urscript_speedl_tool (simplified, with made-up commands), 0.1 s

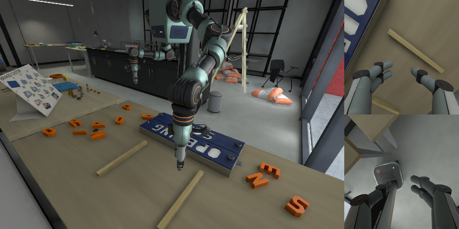R -303 372 1306, -1 100 -1, -26 0 97, 38, tips 0 -28 145, 12 27 146, -12 27 146. L 36 371 386, 0 100 0, -6 0 -100, 38, tips 0 28 145, 12 -27 147, -12 -28 147. Base. Camera 479, 1 46 89, 100 -3 0

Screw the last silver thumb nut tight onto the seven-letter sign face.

right: speedl(in_tool([0.001, -0.005, -0.001, 0.00, 0.00, 0.00]), a=5)
right: rq_move(178)
right: set_thumb([0.000, 0.000, 0.000])
right: set_index([0.000, 0.000, 0.000])
right: set_middle([0.000, 0.000, 0.000])
left: speedl(in_tool([-0.001, 0.004, 0.003, 0.00, 0.00, 0.00]), a=5)
left: rq_move(177)
left: set_thumb([0.000, 0.000, 0.000])
left: set_index([0.000, 0.000, 0.000])
left: set_middle([0.000, 0.000, 0.000])
set_base([0.000, 0.000, 0.00])
